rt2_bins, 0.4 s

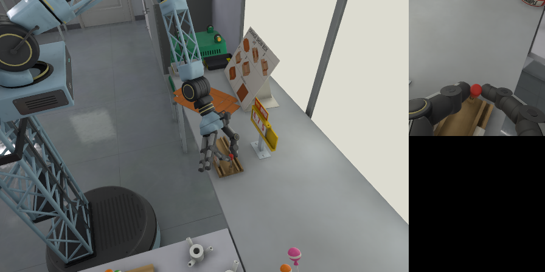R 638 -309 104, 19 -68 -70, -94 -34 8, 12, tips 0 -21 175, 30 124 158, 0 15 177, -30 118 163. Base. Camera 322 -916 844, 25 69 -68, 93 -37 -4

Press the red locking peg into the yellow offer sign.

0 128 128 139 128 128 128 255 128 137 124 128 121 134 128 117 121 128 119 135 128 128 128
